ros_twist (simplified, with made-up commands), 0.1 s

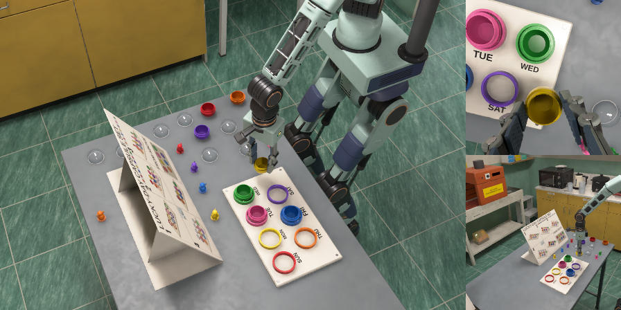R 462 219 900, -1 -1 -100, 50 -86 0, 46. Base. Camera 955 1077 2160, -26 -57 -78, -90 43 0

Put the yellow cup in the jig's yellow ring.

twist: {linear: {x: 0.076, y: 0.222, z: -0.002}, angular: {x: 0.00, y: 0.00, z: 0.00}}
gripper: {position: 0.037}
cmd_vel: {linear: {x: 0.000, y: 0.000}, angular: {z: 0.00}}
